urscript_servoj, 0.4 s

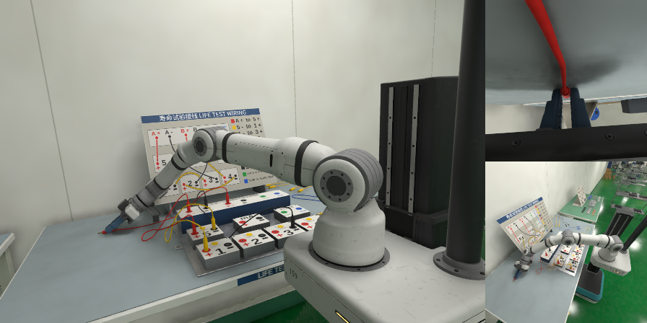R joints 64 76 49 72 49 72, 561 -663 16, 82 -6 -57, 7 100 0, 10. Torso joints 512. Base. Camera 478 441 421, -38 -91 -19, -91 40 -7
servoj([1.1169, 1.3275, 0.8473, 1.2570, 0.8512, 1.2527])
rq_move(232)
set_torso([0.512])
set_base([0.000, 0.000, 0.0000])

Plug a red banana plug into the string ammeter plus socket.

servoj([1.1177, 1.1773, 0.9220, 1.1902, 0.8775, 1.3449])
rq_move(255)
set_base([0.000, 0.000, 0.0001])
